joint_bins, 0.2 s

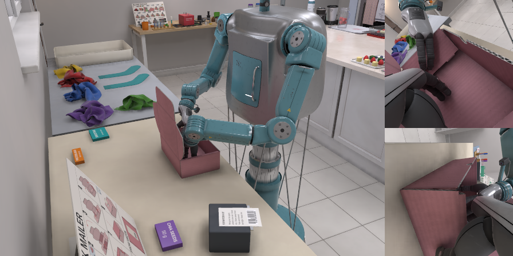R joints 6 29 -37 117 24 -45 -56, 410 -88 46, 67 -4 -74, 7 100 1, 24, tips 13 30 123, 21 70 124, 4 67 124. L joints 30 17 -36 86 60 -78 -62, 418 65 16, 1 -1 -100, 6 100 -1, 78, tips 14 0 124, 21 -93 125, 4 -93 125. Torso joints 357. Base. Camera 890 1107 718, -38 -81 -44, -90 44 -3

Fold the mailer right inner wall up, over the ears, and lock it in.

128 129 128 125 130 132 127 14 128 132 127 128 125 127 128 126 127 128 128 128 128 128 128 128 202 128 128 128 128 128 128 128 128 128 128 128 128 128
